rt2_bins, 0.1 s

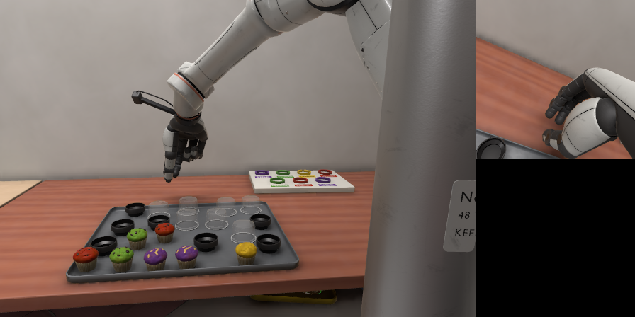R 655 458 903, 5 23 -97, 100 5 7, 20, tips 21 46 177, 34 88 179, 9 87 178, -14 57 94, -31 56 85. Base. Camera -215 249 1143, 97 2 -22, 3 -100 0

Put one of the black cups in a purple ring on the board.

0 120 138 126 121 130 128 163 128 123 128 128 133 127 128 132 128 128 128 128 128 128 128 128 128 128
